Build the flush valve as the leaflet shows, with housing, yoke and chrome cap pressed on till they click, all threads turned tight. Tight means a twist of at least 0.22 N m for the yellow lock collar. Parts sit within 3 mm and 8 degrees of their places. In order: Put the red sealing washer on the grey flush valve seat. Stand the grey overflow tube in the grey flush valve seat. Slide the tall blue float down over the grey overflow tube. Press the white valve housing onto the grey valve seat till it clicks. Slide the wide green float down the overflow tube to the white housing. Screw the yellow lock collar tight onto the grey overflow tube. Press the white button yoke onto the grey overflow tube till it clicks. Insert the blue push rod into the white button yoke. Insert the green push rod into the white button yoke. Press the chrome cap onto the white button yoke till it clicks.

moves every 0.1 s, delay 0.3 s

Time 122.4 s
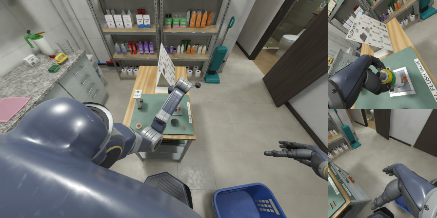C554 R607609282461580545590523536096t515488623i521606624m504606625r487607622l472604602e587624204 L521645382499600499510499401042t516486624i524429625m507428625r490460563l479461556e480627298 E532553

L498503500500550499500m500515495r500499497l500500498
L497502500500531499500
hold
Lt499469493r499499498l500499499
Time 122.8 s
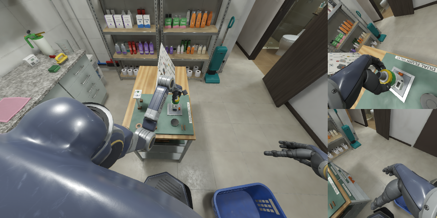C554 R607609282461580545590523536096t515488623i521606624m504606625r487607622l472604602e587624204 L522645382499600500427500431042t517486625i524429625m506429625r490460559l479460554e473626303 E532553

hold
L497502501499501500500
L498502501499508500500r500498499l500499499
L498503500499515500500
